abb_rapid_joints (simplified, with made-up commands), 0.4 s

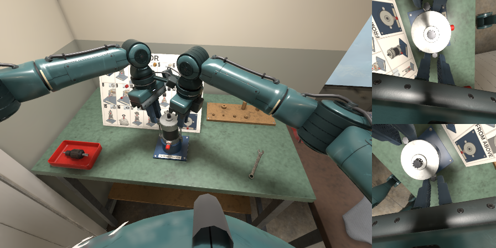R joints 75 4 -74 73 71 -91 0, 502 61 1004, 6 14 -99, 91 -40 0, 15. L joints 84 35 -87 84 93 -86 -66, 513 151 1002, -7 -14 -99, -91 41 1, 15. Torso joints 469. Base. Head 6 46. Camera 109 9 1398, 69 7 -72, 11 -99 0
T_ROB_R: MoveAbsJ [74.7,3.9,-74.1,73.4,71.1,-90.6,-0.4], v10, fine, tool0;
T_ROB_R: g_MoveTo 14.7;
T_ROB_L: MoveAbsJ [83.6,35.1,-86.9,83.5,93.4,-85.6,-66.4], v10, fine, tool0;
T_ROB_L: g_MoveTo 14.6;
Set_torso [468.9];
Set_base [0.0,0.0,0.0];
Set_head [6.1,45.8];

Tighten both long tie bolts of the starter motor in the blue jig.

T_ROB_R: MoveAbsJ [76.5,1.7,-74.4,64.8,77.8,-91.6,-45.3], v100, fine, tool0;
T_ROB_L: MoveAbsJ [83.7,37.0,-87.1,86.8,92.2,-83.3,-49.4], v40, fine, tool0;
Set_torso [468.1];
Set_head [6.0,45.6];
